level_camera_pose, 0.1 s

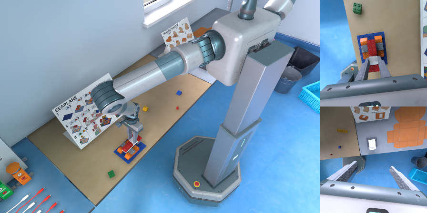R 509 619 1472, 0 100 0, 81 0 59, 128. L -163 1093 729, -6 100 -6, -77 0 64, 31. Base. Camera 1168, 0 74 67, 100 0 0
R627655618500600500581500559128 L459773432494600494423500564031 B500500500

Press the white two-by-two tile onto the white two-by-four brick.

L459775432494600493423500563021
